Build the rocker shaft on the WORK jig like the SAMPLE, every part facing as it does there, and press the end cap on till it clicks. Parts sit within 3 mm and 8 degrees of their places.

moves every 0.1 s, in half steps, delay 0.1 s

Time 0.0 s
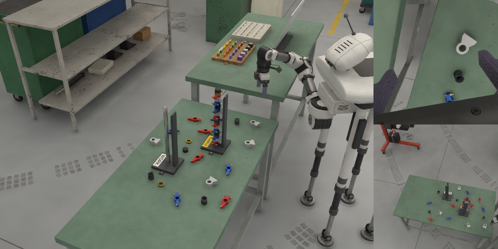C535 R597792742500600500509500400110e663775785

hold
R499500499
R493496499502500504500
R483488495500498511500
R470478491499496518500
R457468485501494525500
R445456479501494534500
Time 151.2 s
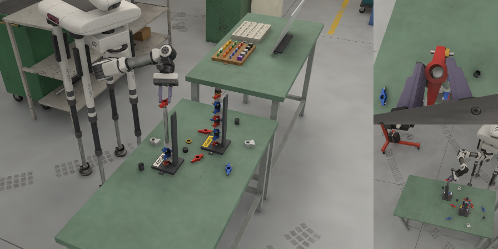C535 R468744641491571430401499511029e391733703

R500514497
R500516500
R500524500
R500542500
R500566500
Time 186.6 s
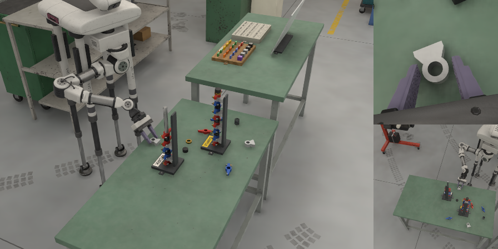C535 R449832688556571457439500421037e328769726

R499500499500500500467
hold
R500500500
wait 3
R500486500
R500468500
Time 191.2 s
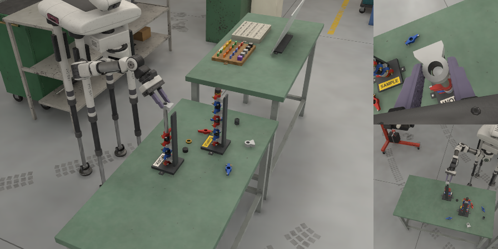C535 R470748641556571458441499419033e363735708

R500584500
R500596500
R500602500
R500596500
R500578500
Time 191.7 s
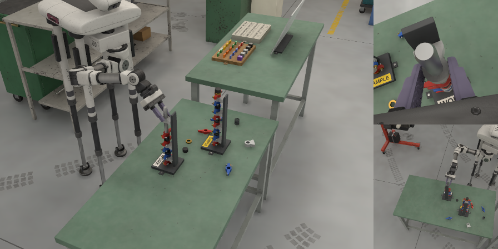C535 R470769641556571458441499419033e358744707

R500556500
R500532500
R500516500500500500510
R500506500500500500508
hold
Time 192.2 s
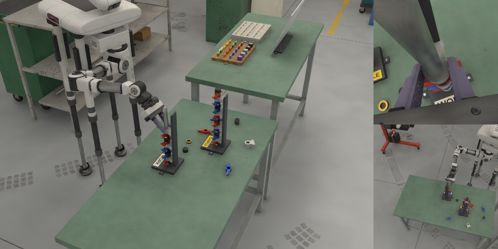C535 R470782641557571458441500419033e357750706

hold
hold
hold
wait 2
R499488501
R494474503
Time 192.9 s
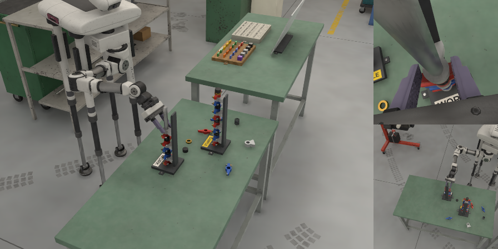C535 R470782641557571458441500419041e357750706

R482470513
R468478522
R455484534
R448490539
R453494539
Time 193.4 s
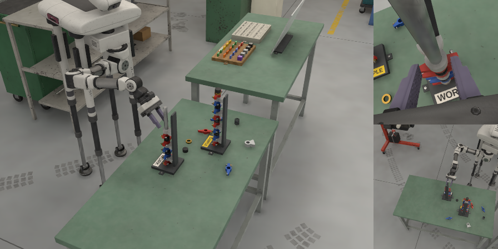C535 R464776645557571458441500419041e351748710

R466496534500498500500
R487498540500494500500
R502502551501488501500
R515502569501484501500
R520502584500482500500
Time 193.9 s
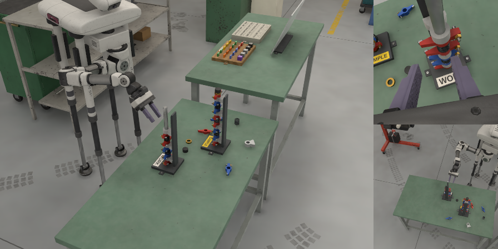C535 R458775656558571460444500417041e342748716

R524504595500484500500
R522506597500488500500
R520504584500492500500
R515504569500494500500
R512504549
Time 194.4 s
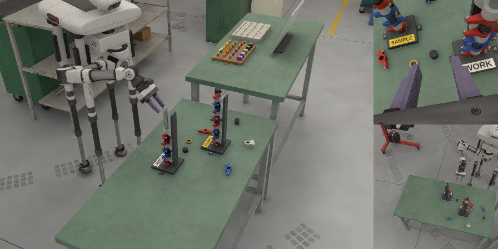C535 R463776678562571467454499411041e339747718

R508504535503496500500
R505502518
hold
R500500500500500500500
R500500500
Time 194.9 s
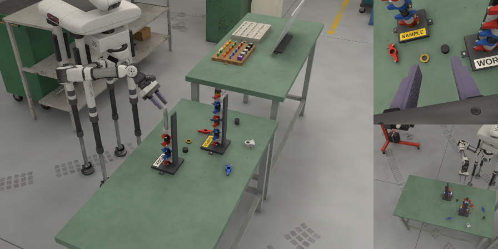C535 R465777686563571469456500410041e339746718

hold
B502502500
B509508500
B518517500
B528527500
B536534500
B541538500
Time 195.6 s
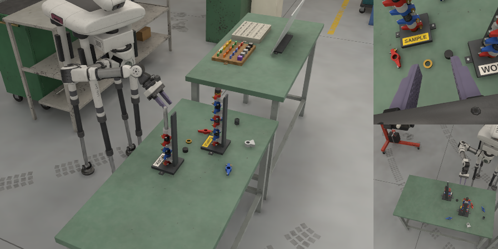C535 R473777685563571469456500410041e348746718

B541539500
B539537500
B534532501
B527525501
B517516500
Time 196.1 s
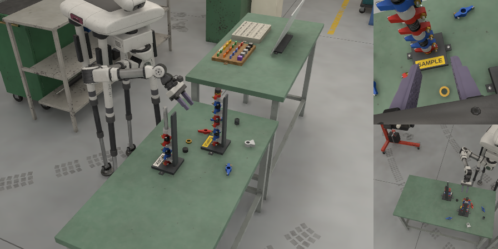C535 R500777683563571469456500410041e375746715

hold
hold
hold
hold
hold
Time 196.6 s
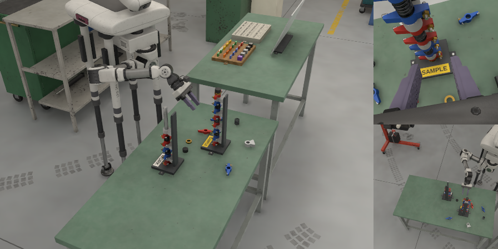C535 R505777682563571469456500410041e380746715

hold
R500502503500500500504
R508510512500496500500
R514520526500490500500
R526536546501482499500
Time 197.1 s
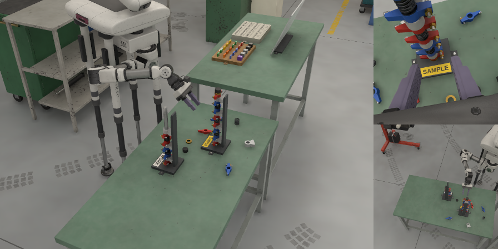C535 R507778684564571470458500409045e380746715

R534548561501474499500
R543560578500468500500
R547566587500466500500
R547570593500464500500
R547572593500464500500
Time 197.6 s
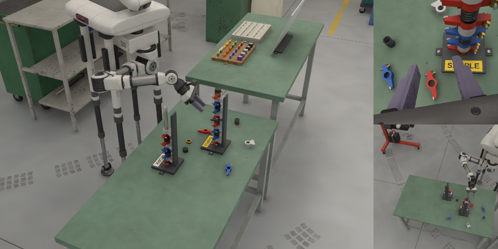C535 R516791702569571487481500402045e385754710

R549572592500464500500
R549570592500464500500
R549568592500464500500
R546568589500464500500
R540562578500468500500
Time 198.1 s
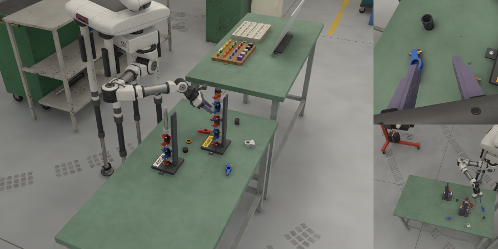C535 R529809725570571509513500401045e397764702

R534554564501476501500
R531552543500484500500
R528554526
R522548512500496500500
R516536506
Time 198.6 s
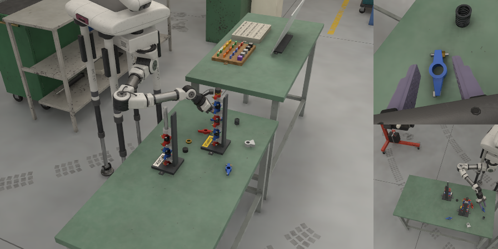C535 R537823737568571520528500404045e411774697

R509520502
hold
hold
hold
R504506501500502500500
R507512501500504500500
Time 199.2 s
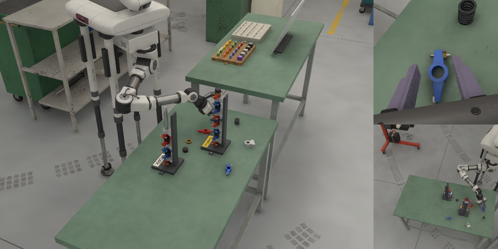C535 R538827738568571521529500404045e413777697

R506520503
R503522503
R501520501
R501516499500500500460
R500512497500500500460
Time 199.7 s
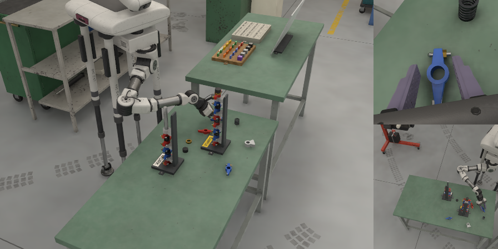C535 R539831739568571520527500404045e415781697

R500506500500500500460
R500502500
R500500500500500500462
hold
hold
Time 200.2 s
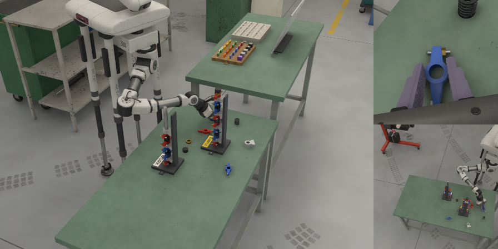C535 R539832738568571520527500404029e415782697

R500500500
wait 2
R500484500
R500466500
R497446497500502500500
R493436490500506500500e491458498
R482442478500514500500e473464502
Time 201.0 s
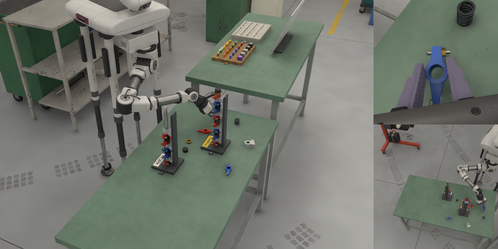C535 R539825738568571519526500404029e414778696

R473452464500522500500e462474509
R461460448501530499500e445484518
R455458437500536500500
R452454431500540500500
R453452427500542500500
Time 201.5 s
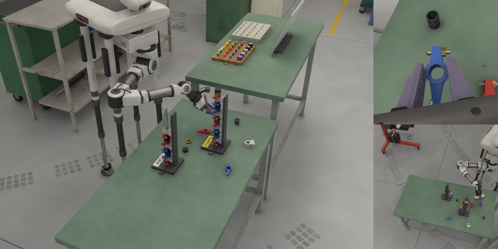C535 R531813726570571503503501400029e404771699

R456448424500542500500
R456444421500540500500
R457438420499540499500
R460436417499542499500
R464432418500542500500
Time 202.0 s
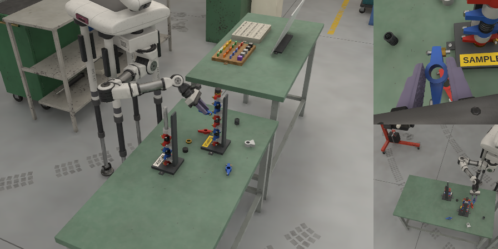C535 R519799707567571478468501405029e392765704

R464432421500540500500e489448512
R462434429500540500500
R461438436499542501500
R460440444500542500500
R460442446500540500500
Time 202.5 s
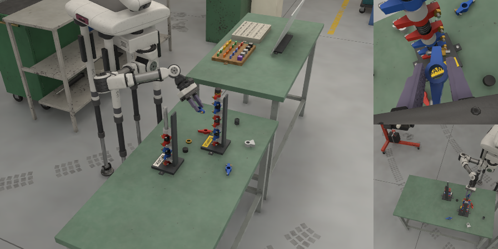C535 R510783688554571456436500423029e388754707

R458444448500540500500
R458444451499542501500
R459444453499542501500
R459444456500540500500
R457446458500540500500
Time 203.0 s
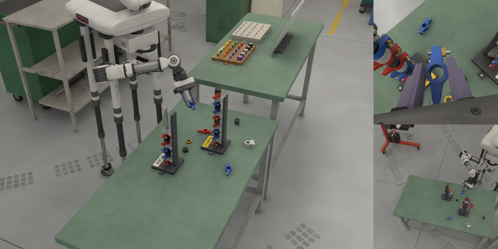C535 R499769675535571439413500450029e389742710

R457448458500542500500
R457446458497542500500e517462505
R457446458499540501500e522484493
R456448459500540500500e524488492
R456450462500542500500
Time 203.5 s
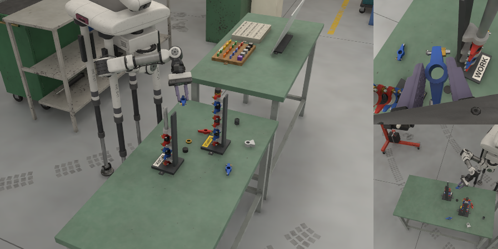C535 R488756665512571431401500483029e393733711

R456448462499542501500
R455450461499540501500
R451458450500538500500
R448468438500534500500
R449484434500526500500
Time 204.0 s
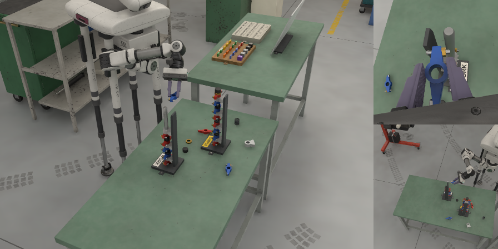C535 R477744654487571431402499518029e398725712

R458498439500514500500
R471506452497506500500
R480506465
R489504482
R497502494500500500500
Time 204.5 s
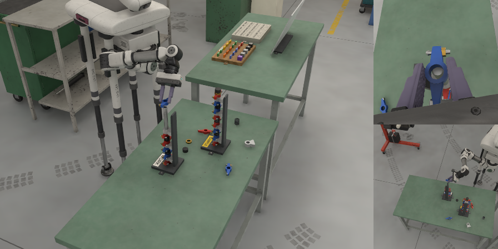C535 R468744641480571432404499527029e398725712

hold
R501500501
hold
R500502497500502500500
R501506493500504500500
R501510493500504500500
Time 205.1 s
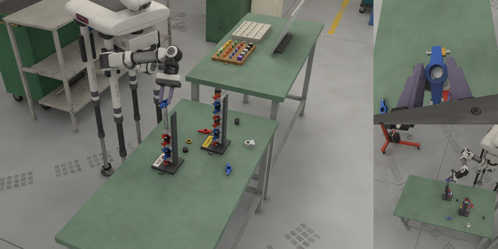C535 R468745641480571433404499528029e398725712

R501512496
R501514499500502500500
R500516500
R500526500
R500542500
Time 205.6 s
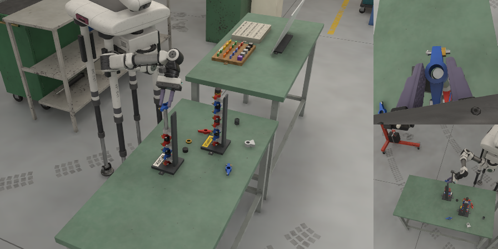C535 R468748640478571433405499530029e399726711

R500562500
R500578500
R501588501
R501586501
R501574501
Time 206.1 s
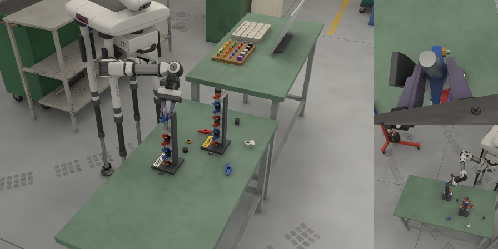C535 R468766640478571433405499530029e397733709

R500556500
R500536500
R500520500
R501508501500500500510
R501504501500500500508
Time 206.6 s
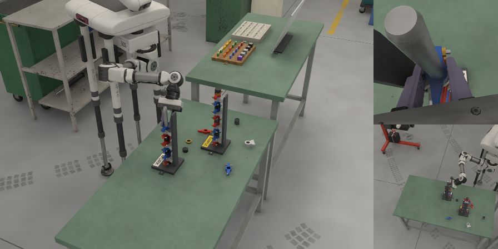C535 R468777640478571433405499530029e395739707

hold
hold
hold
hold
hold
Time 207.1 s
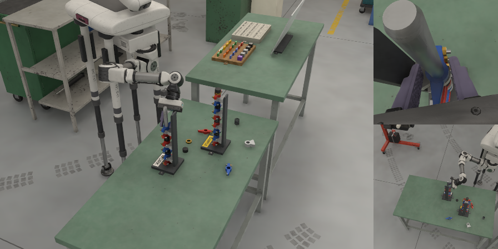C535 R469777640478571433405499530037e395739707

hold
R500486503
R503472508
R508468527
R515476549500500500505
R522486567500498500500
R528494575500496500500
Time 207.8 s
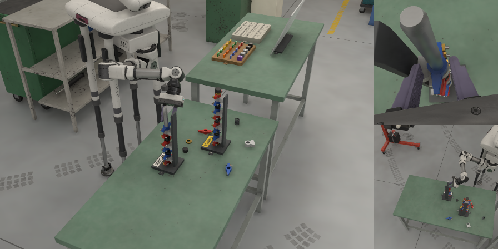C535 R470772645479571433405500530037e396736708

R541508571500488500500
R553522563500480500500
R568536562500470500500
R579542568501464501500
R585546573501460501500
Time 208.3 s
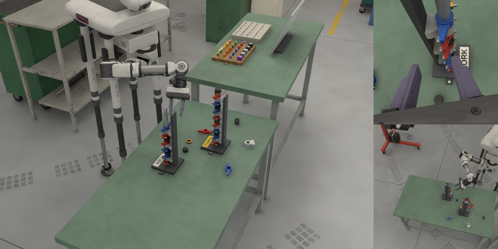C535 R481775662488571430401500517042e398735707

R588548573501458499500
R589548574501458499500
R589546574500458500500
R589546577500458500500
R588546576501458499500
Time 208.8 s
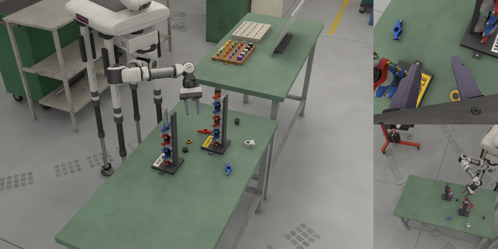C535 R503786681512571431402499482042e408740701

R588546576501458499500
R589548574500458500500
R588548576500458500500
R588546576500458500500
R588546576501458499500
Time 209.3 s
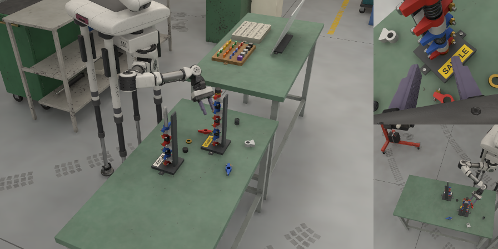C535 R526798700536571440415499448042e424746696

R588546576500458500500
R587548577500458500500
R587546577500458500500e572528499
R583544572501460499500e567528502
R576542562501464499500e561528505
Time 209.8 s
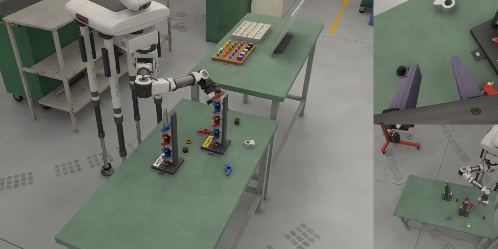C535 R547810719555571457439499421042e442754694

R561546543501474499500e550530505
R548548522500484500500e535532503
R534542504500492500500e523530502
R523532496e517522502
R511516497
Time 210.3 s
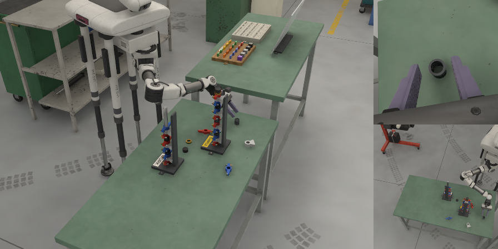C535 R562821729563571469456500410042e453762695

hold
hold
hold
hold
hold
R506508497
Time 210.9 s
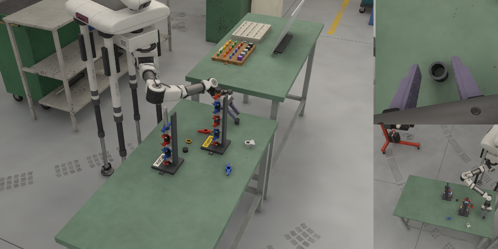C535 R563823729563571469456500410042e455763695

R511518494
R510532495
R506538497
R501534501
R501526501500500500460
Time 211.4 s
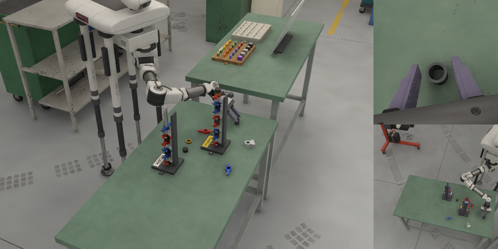C535 R565829728563571469456500410042e456767695

R500516500500500500460
R500508500500500500460
hold
hold
R500500500500500500471
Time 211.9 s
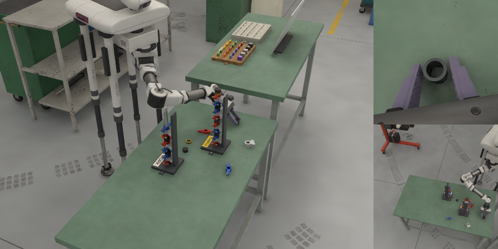C535 R565833728563571469456500410029e456769695

hold
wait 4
R500484500
R499466499e494476497
R494446497500502500500e493460496
R487436496500506500500
